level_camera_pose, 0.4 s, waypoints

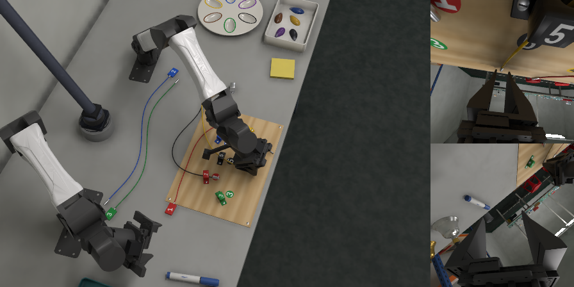R -167 1208 460, 76 63 13, 28 -51 81, 75. L 95 1320 712, 60 77 -23, 36 -1 93, 22. Camera 1340, -1 86 52, 100 1 0
R458802365576563513528449581075 L524830428560577477536499593022

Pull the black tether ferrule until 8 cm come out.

L507826425559579486523500597026
